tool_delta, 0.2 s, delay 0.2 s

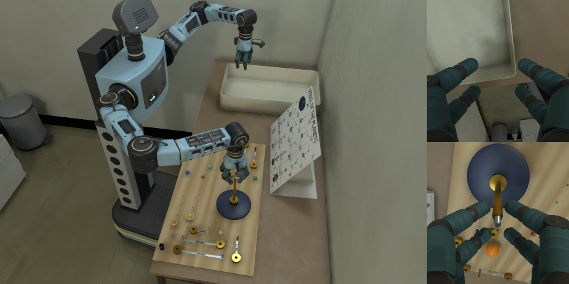R 75 1015 817, 1 100 0, -99 1 -16, 15, tips 18 -16 131, 19 15 131, -19 15 131, -19 -15 131. L 140 903 1416, 0 100 0, -34 0 -94, 43, tips 19 30 131, 19 -29 131, -19 -29 131, -19 29 131. Base. Camera 1175, 0 71 70, 100 0 0

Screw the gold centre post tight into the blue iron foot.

R500500500500500500491t500504500i500495500m500496500r500504500 L500500500500500500501t500500500i500500501m500500501r500500501 B500500500
